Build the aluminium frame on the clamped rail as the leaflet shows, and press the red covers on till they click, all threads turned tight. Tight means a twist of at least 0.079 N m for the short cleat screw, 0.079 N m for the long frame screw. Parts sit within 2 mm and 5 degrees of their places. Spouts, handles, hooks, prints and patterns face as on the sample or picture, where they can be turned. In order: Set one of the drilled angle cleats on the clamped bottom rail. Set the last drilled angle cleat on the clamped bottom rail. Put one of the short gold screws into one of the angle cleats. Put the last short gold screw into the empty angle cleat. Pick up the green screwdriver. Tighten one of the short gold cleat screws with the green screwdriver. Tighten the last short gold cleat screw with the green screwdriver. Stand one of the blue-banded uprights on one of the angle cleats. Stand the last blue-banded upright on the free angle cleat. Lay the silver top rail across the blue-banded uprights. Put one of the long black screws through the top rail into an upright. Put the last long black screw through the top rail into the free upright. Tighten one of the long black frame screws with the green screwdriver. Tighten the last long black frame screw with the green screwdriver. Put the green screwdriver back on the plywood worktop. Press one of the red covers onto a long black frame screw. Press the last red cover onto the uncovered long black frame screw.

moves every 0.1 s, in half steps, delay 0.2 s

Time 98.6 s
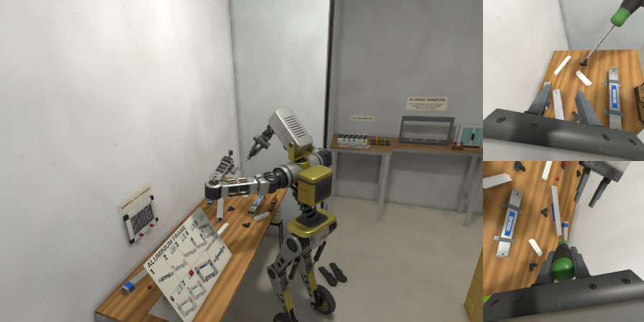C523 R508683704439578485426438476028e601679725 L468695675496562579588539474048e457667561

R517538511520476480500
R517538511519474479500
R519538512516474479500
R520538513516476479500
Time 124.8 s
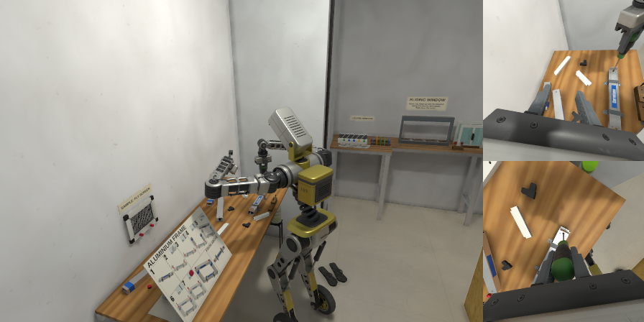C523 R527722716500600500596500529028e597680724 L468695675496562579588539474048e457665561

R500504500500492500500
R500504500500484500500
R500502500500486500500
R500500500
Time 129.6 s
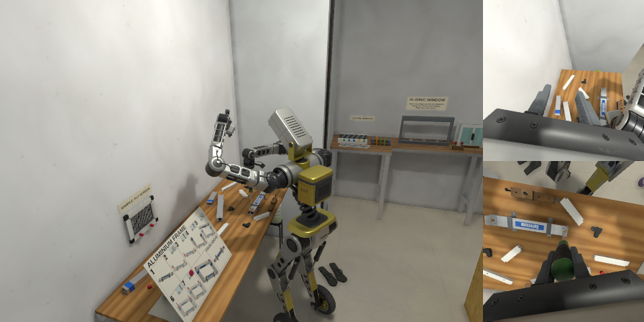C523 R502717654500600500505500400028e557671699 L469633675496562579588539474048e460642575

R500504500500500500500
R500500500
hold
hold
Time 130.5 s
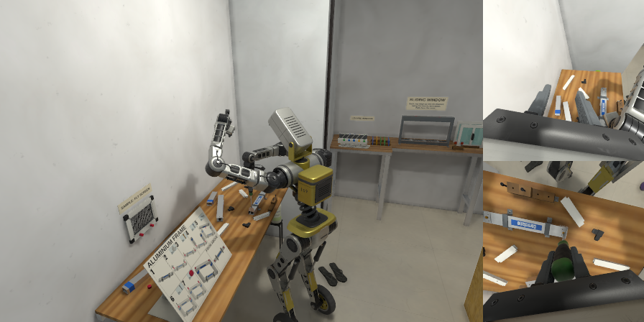C523 R502721654500600500505500400028e557673699 L469633675496562579588539474048e460642575

R500506500502586501500
R499506502500606500500
R499504502500610500500
R500504500500610500500e502508501
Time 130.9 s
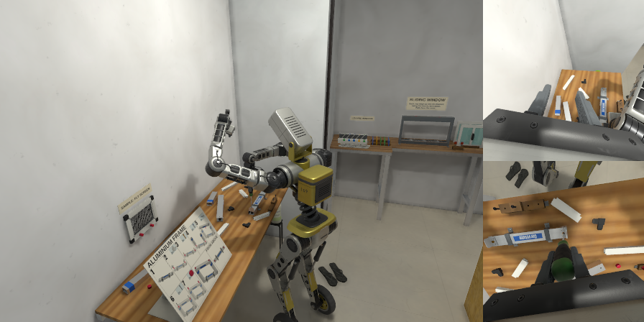C523 R502721654500600500454500411028e557673699 L469633675496562579588539474048e460642575

R500504500500610500500
R500504500500610500500 L500500500
R500504500500610500500
R500504500500610500500
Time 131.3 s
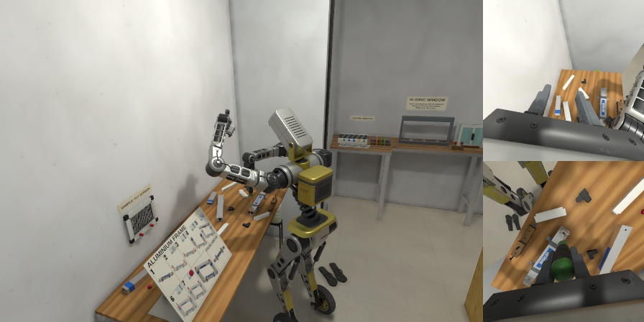C523 R502721654500600500404500473028e557674699 L469633675496562579588539474048e460642575

R499504502500610500500e500510500 Le498500499
R499504502500610500500
R500504500500612500500
R500504500500612500500
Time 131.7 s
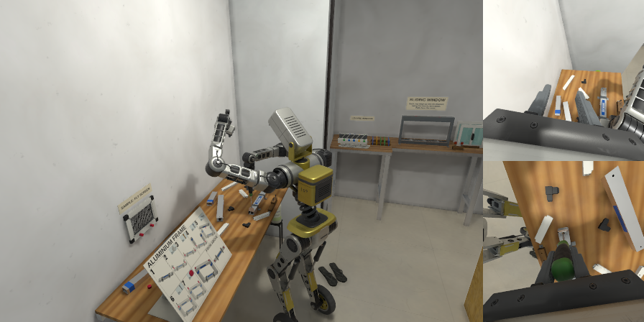C523 R502721654501600500415501552028e557675699 L469632674496562579588539474048e460642575

R500504500500610500500
R500504500500610500500
R500504500500610500500
R500504500500610500500
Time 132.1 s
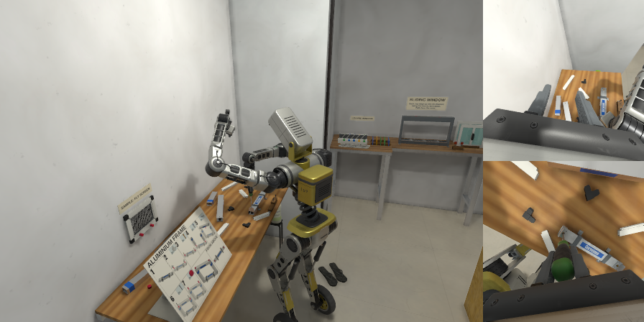C523 R502721654500600500490500600028e557675699 L469633674496562579588539474048e460642575

R500504500500610500500e502510501
R500504500500610500500
R500504500500612500500
R501504498500612500500
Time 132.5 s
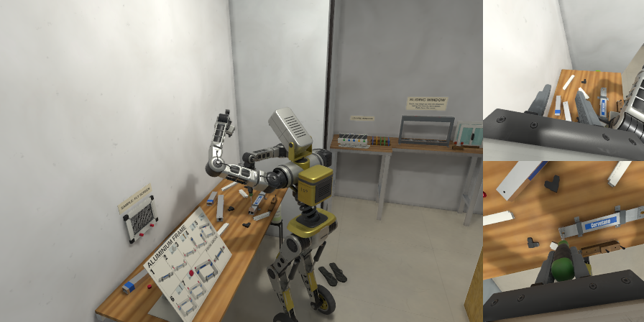C523 R502721654500600500566500575028e557676699 L469633674496562579588539474048e460643575

R501504498502610501500
R500504500500610500500e498514496
R500504500500610500500
R500504500500610500500
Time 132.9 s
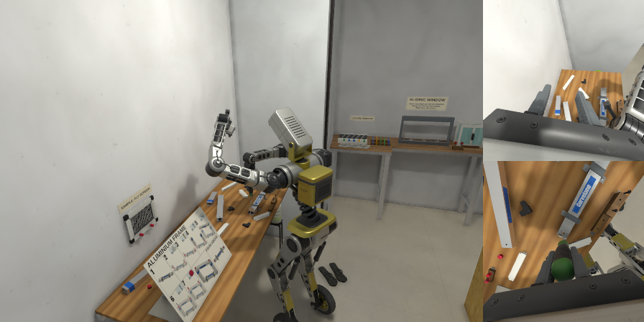C523 R502721654500600500599500513028e557677699 L469632674496562579588539473048e460642575

R498504499500602500500
R498504499500564500500
R500504500500524500500
hold
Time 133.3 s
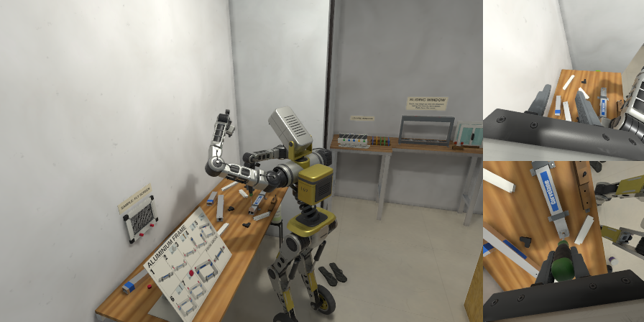C523 R502721654500600501585500447028e557678699 L469633674496562579588539474048e460642574

hold
R500496500500496500500
R500490500500484500500e500478503
R500490500500448500500e500470503
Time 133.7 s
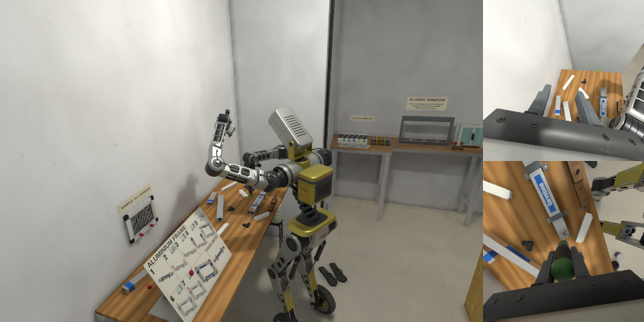C523 R502721654500600500584500446028e557678699 L469633674496562579588539474048e460642574

R500496500500414500500e504480505
R500500500500398500500
R499498502500394500500
R499496502500394500500
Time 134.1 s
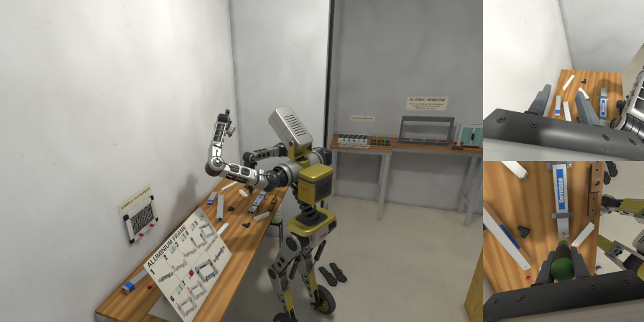C523 R502720654500600500600500498028e557674700 L469633674496562579588539474048e460642574

R500500500500394500500
R500500500500392500500
R500500500500392500500
R500500500500394500500
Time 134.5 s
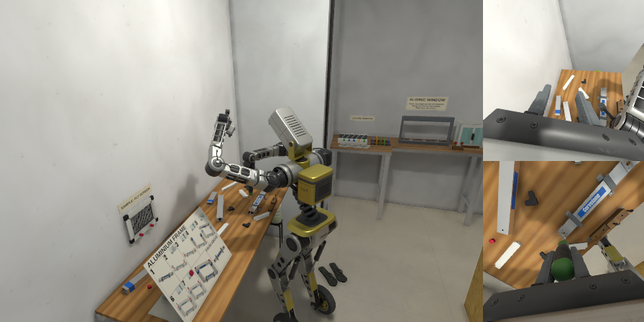C523 R502720654500600500571500571028e558673700 L469633675496562579588539474048e460642574

R500500500500394500500
R500500500500392500500
R500500500500392500500
R500498500500394500500
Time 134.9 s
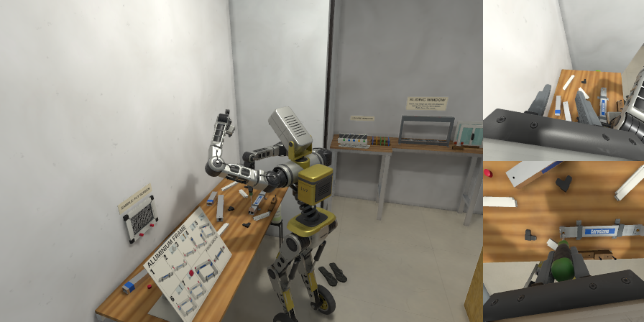C523 R502720654500600500488500599028e558673700 L469633675496562579588539474048e460642574

R500498500500394500500
R498500499500392500500
R498500499500392500500
R500500500500394500500
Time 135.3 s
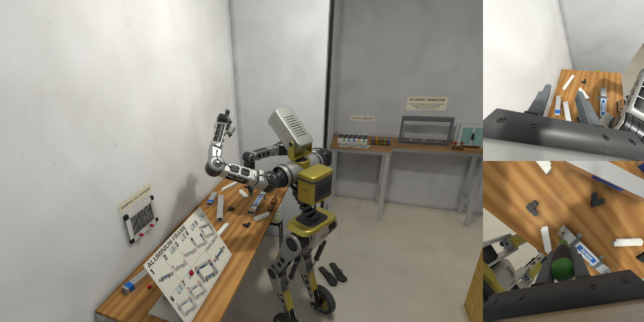C523 R502720654500600500427500568028e557672700 L469633675496562579588539474048e460642574

R500500500500394500500
R500500500500392500500
R500500500500392500500
R500500500500394500500
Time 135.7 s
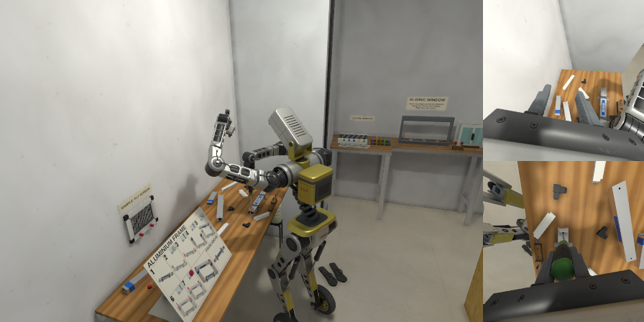C523 R502720654500600500400500495028e557672700 L469633675496562579588539474048e460642574

R500500500500394500500e497506500
R501500498501392498500
R501500498501400498500
R500506500500438500500
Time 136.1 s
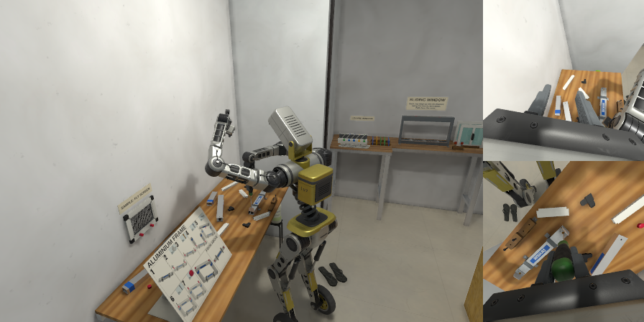C523 R502720654500600500434500424028e557672699 L469633675496562579588539474048e460642574

R500512500500484500500
R500508500500542500500
R499504502500586500500
R499504502500604500500
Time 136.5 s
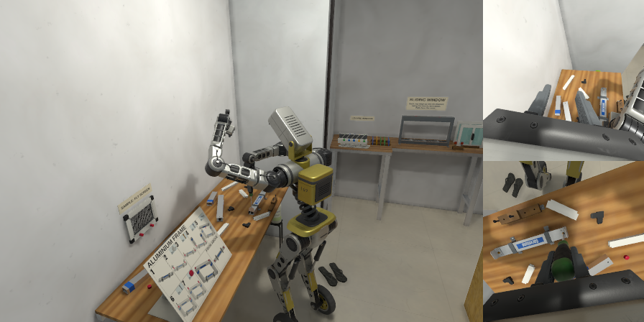C523 R502721654500600500446501416028e557672699 L469633674496562579588539474048e460642574

R499504502500610500500
R500504500500610500500
R500504500500610500500e502510501
R502504501500610500500
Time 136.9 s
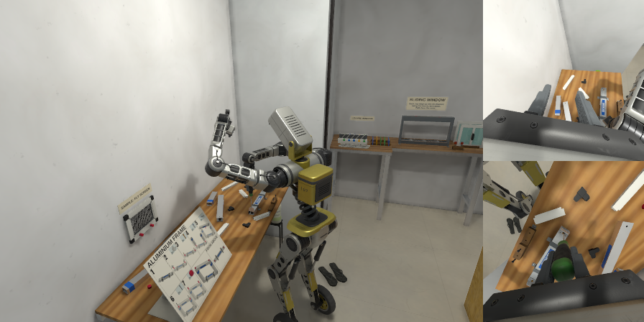C523 R502721654501600500402501479028e557672699 L469633674496562579588539474048e460642574

R502504501500610500500
R500504500500610500500
R500504500500610500500
R500504500500610500500
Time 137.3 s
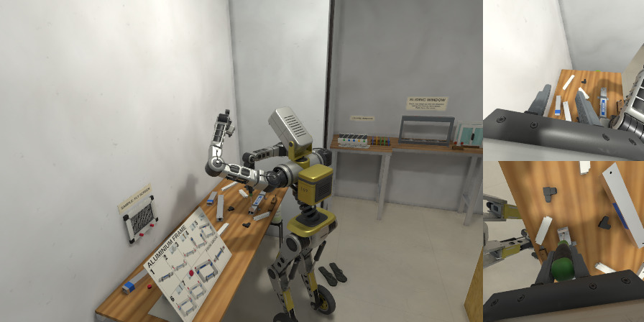C523 R502721654500600500417500556028e557674700 L469633674496562579588539474048e460642574

R500504500500610500500
R500504500500610500500e502508501
R500504500500610500500
R500504500500610500500
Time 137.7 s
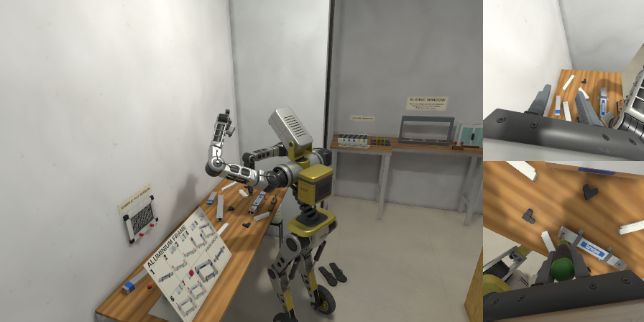C523 R502722654500600500493500600028e557674700 L469633674496562579588539474048e460642574

R500504500500610500500
R500504500500610500500
R500504500500610500500e500510500
R500504500500610500500
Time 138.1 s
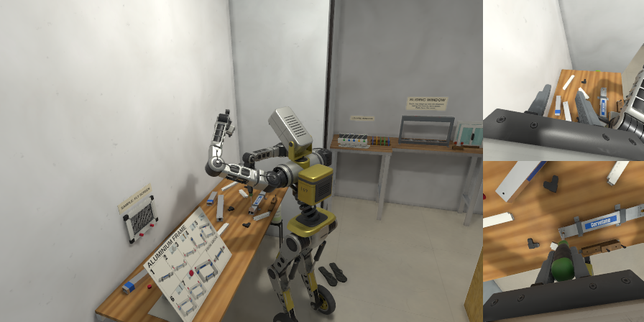C523 R502722654500600500560500580028e557674700 L469633674496562579588539474048e460642574

R501504498500610500500
R501504498500610500500
R500504500500610500500
R500504500500610500500e500516497
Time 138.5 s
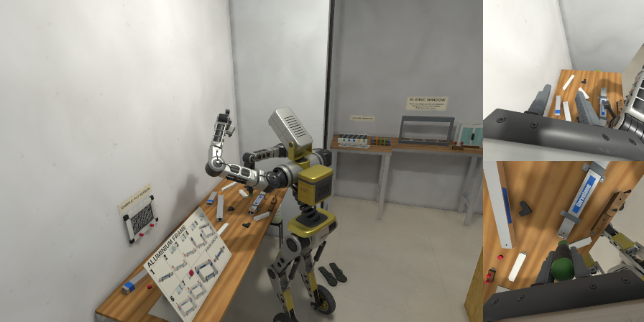C523 R502722654500600500600500502028e557676700 L469632674496562579588539474048e460642575

R500504500500604500500
R500504500500566500500
R500504500500526500500
hold
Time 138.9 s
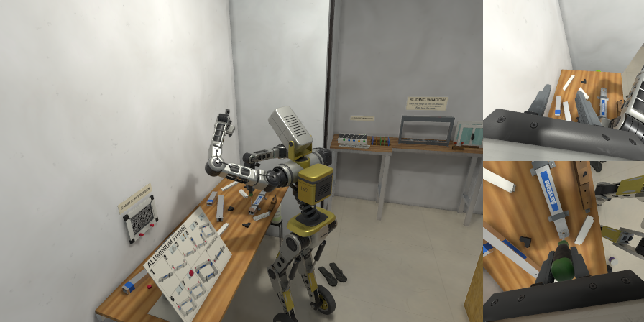C523 R502722654500600500585500447028e557677699 L469633674496562579588539474048e460642574

hold
R500496500500496500500
R500490500500486500500
R500490500500452500500
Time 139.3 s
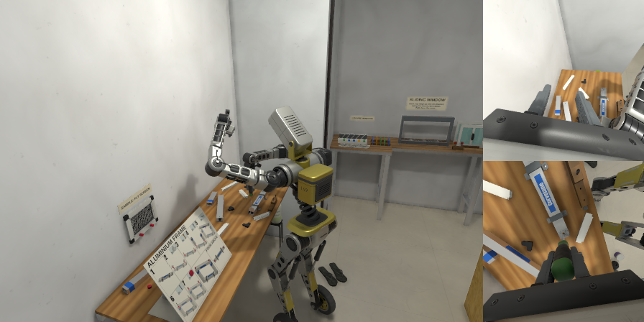C523 R502721654500600500586500448028e557677699 L469633675496562579588539474048e460642574

R500496500500414500500
R500498500500396500500
R499500502500394500500
R500500500500394500500
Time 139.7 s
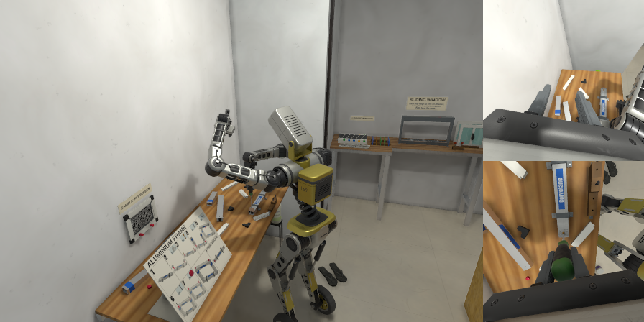C523 R502720654500600500600500509028e557676699 L469633675496562579588539474048e460642574

R500500500500394500500
R500498500500392500500
R500500500500392500500
R499500502500394500500
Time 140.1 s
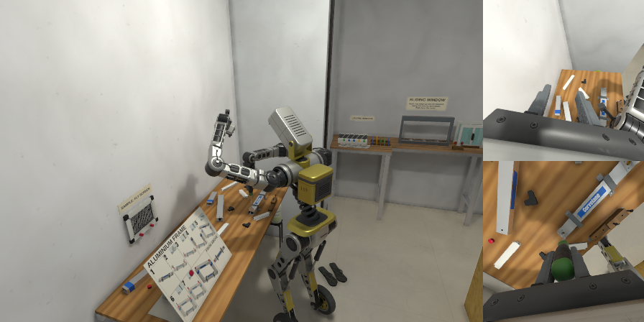C523 R502720654500600500571500571028e557674700 L469633675496562579588539474048e460642574

R499500502500394500500
R500500500500394500500
R500500500500392500500
R500498500500392500500
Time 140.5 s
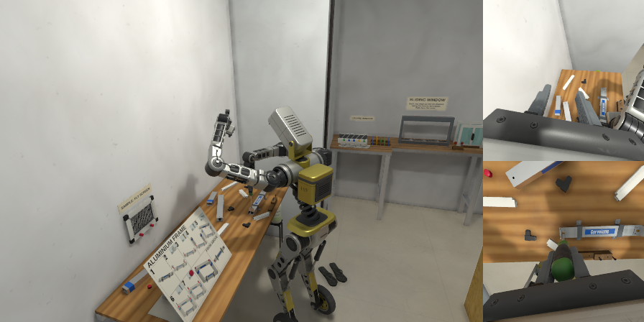C523 R502720654500600500499500600028e557673700 L469633675496562579588539474048e460642574

R500498500500394500500e502504501
R500500500500394500500
R500500500500392500500
R500500497500392500500
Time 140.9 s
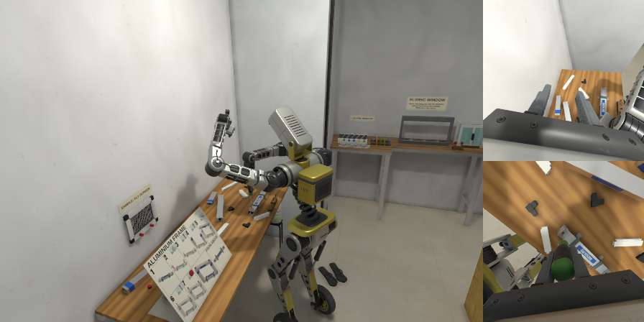C523 R502720654500600500427500568028e557674700 L469633674496562579588539474048e460642574

R501500498500394500500
R500500500500394500500
R500500500500392500500
R498500499500392500500
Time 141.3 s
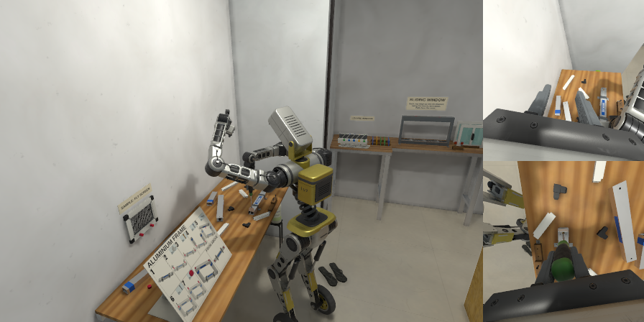C523 R502721654500600500400500495028e558673700 L469633674496562579588539474048e460642574

R500498500500394500500
R500498500500394500500
R500500500500400500500
R500508500501436498500
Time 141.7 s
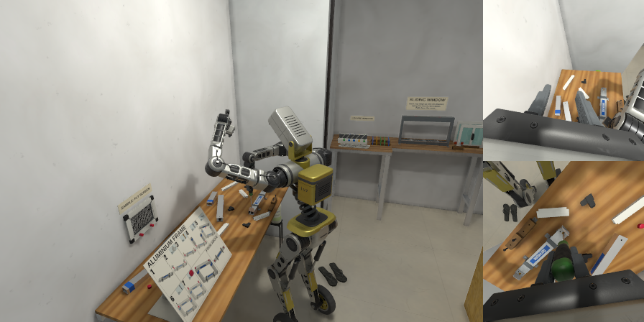C523 R502720654500600500442500419028e558672700 L469633675496562579588539474048e460642574

R500512500501484498500
R500508500500542500500
R500504500500586500500e503510502
R500504500500606500500
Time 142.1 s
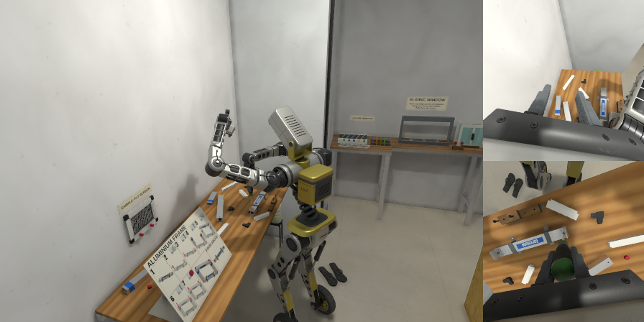C523 R502722654500600500446500416028e557673699 L469633674496562579588539474048e460642574

R500504500500610500500
R500504500500610500500
R500504500500610500500
R500504500500610500500
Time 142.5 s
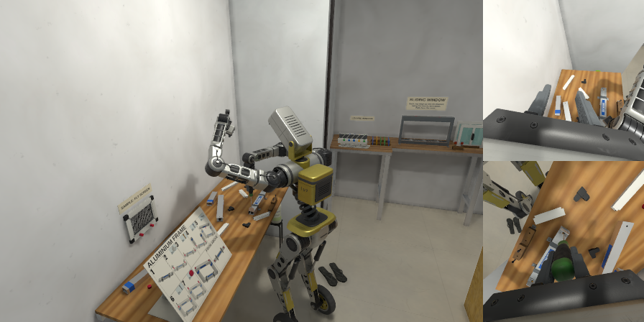C523 R502722654500600500402501479028e557674699 L469633674496562579588539474048e460642574

R500504500500610500500e503510502
R500504500500610500500
R502504501500610500500
R502504501500610500500
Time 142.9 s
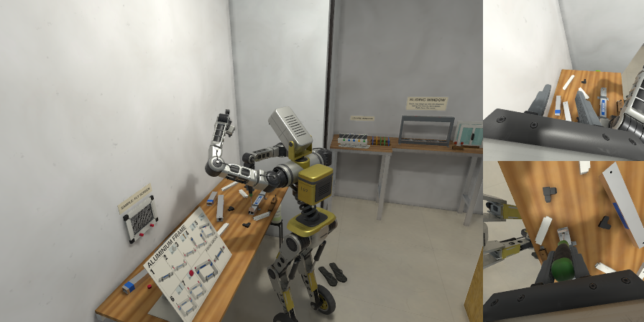C523 R502722654500600500423500564028e557674699 L469633674496562579588539474048e460642574

R500504500500610500500
R500504500500610500500
R500504500500610500500e500510500
R500504500500610500500
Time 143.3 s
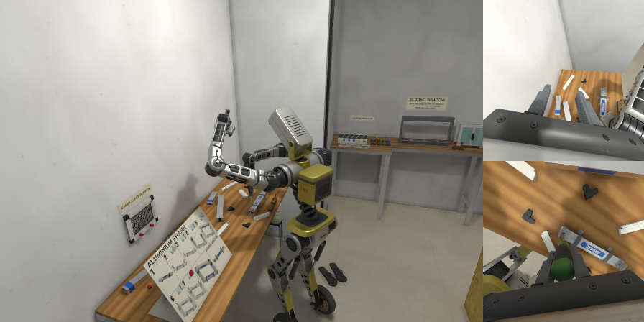C523 R502722654500600500484500599028e557675699 L469633674496562579588539474048e460642574

R500504500500610500500
R500504500500610500500
R500504500500610500500
R500504500500610500500e501516498
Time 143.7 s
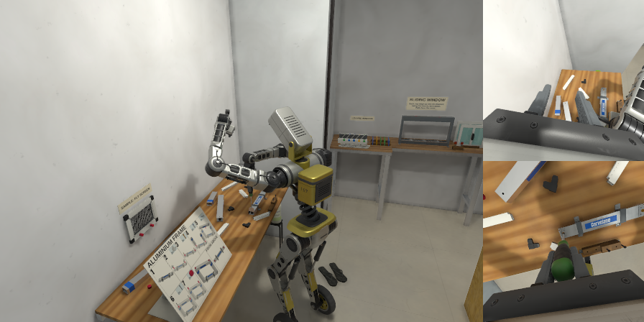C523 R502722654500600500560500580028e557676699 L469633674496562579588539474048e460642575

R500504500500610500500
R501504498500610500500
R500504500500610500500
R500504500500610500500
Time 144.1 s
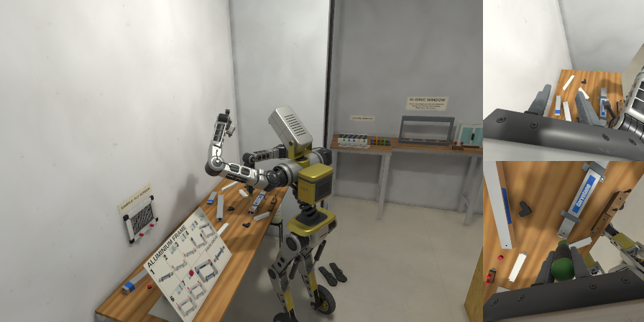C523 R502722654500600500600500501028e557678699 L469633675496562579588539474048e460641574

R500504500500602500500
R500504500500564500500
hold
hold
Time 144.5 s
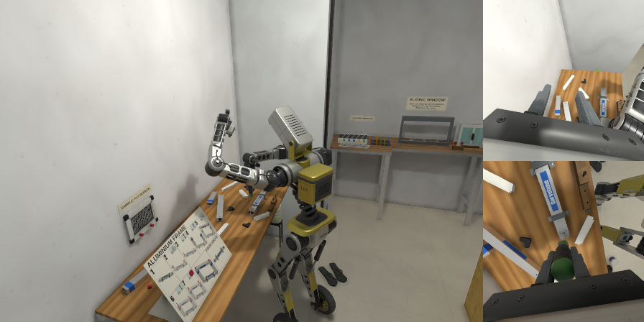C523 R502722654500600500584500446028e557679699 L469633674496562579588539474048e460641574

R500504500500502500500
hold
hold
R500496500500496500500
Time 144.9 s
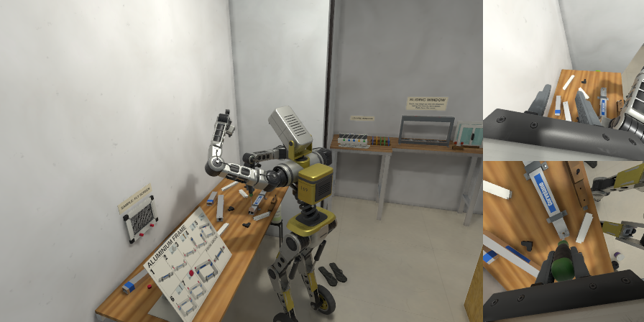C523 R502722654500600500584500445028e557679699 L469633674496562579588539474048e460641574

R500490500500486500500e502480504
R500490500500450500500e504468508
R500496500500414500500
R500498500500396500500
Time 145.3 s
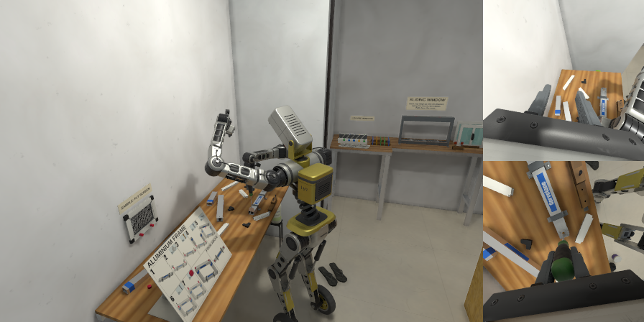C523 R502721654500600500592500461028e557675699 L469633674496562579588539474048e460641574

R500498500500394500500
R502500501500394500500
R499500502500392500500
R499500502500392500500
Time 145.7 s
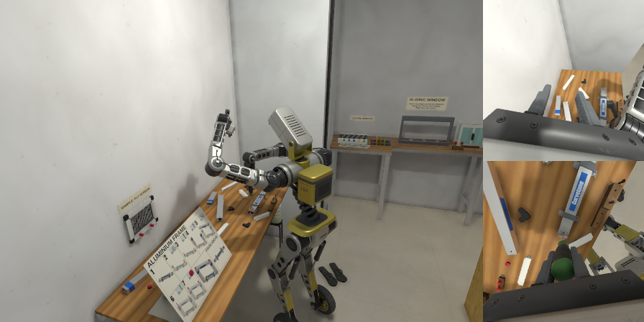C523 R502721654500600500589500546028e557674700 L469632674496562579588539474048e460642574

R500500500500394500500
R500500500500394500500
R500500500500392500500
R500498500500392500500
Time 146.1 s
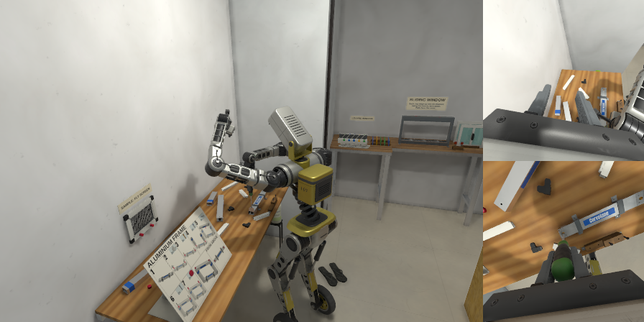C523 R502721654500600500528500596028e558673700 L469633675496562579588539474048e460642574

R500498500500394500500
R500500500500394500500
R500500500500394500500
R498500499500392500500
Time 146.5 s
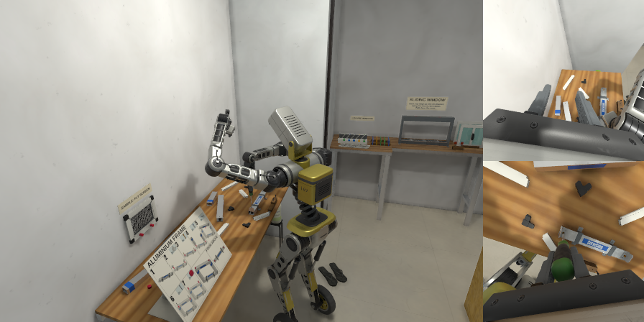C523 R502721654500600500451500587028e558672700 L469633675496562579588539474048e460642574

R498500499500392500500e500504500
R500500500500394500500
R500500500500394500500
R500498500500392500500
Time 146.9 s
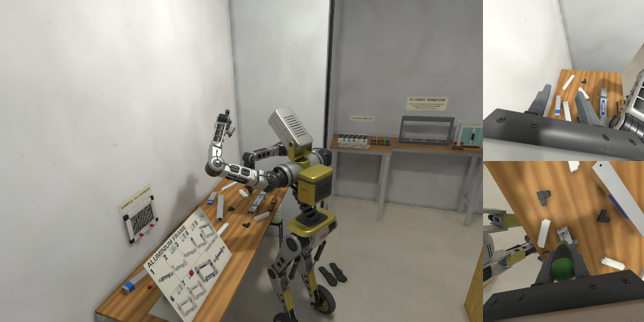C523 R502721654500600500403500525028e557673700 L468633674496562579588539474048e460642574

R500500500500392500500
R500500500500394500500
R500500500501394498500
R501500498501392498500
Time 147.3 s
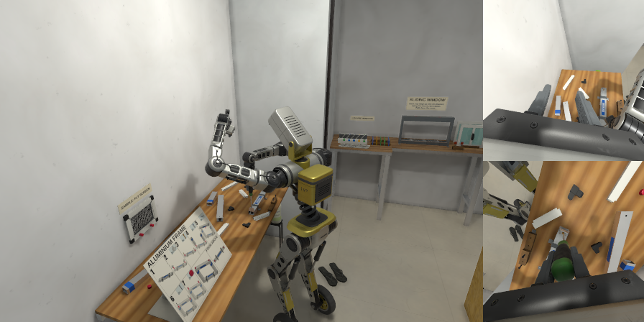C523 R502721654500600500410500456028e558672700 L469633674496562579588539474048e460642575

R501500498500400500500
R500506500500438500500
R500512500500484500500
R500510500500540500500
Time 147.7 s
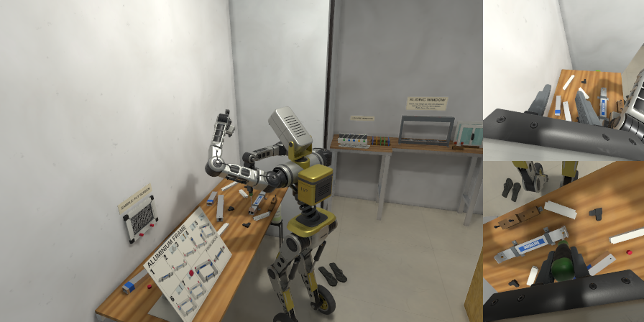C523 R502722654500600500457500410028e557672700 L469633675496562579588539474048e460642575

R500504500500586500500
R499504502500606500500e502510501
R499504502500610500500
R500504500500610500500
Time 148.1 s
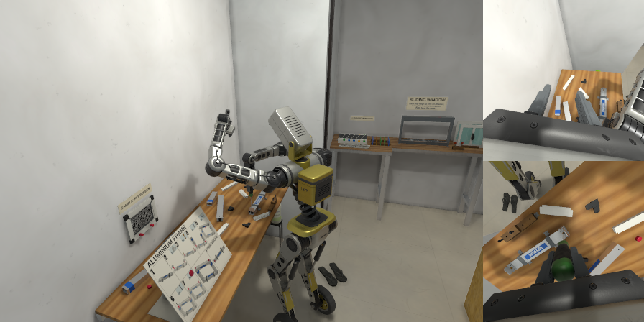C523 R502722654500600500418501442028e557673699 L469633674496562579588539474048e460642575

R500504500500610500500
R500504500500610500500
R500504500500610500500
R502504501500610500500e503510502
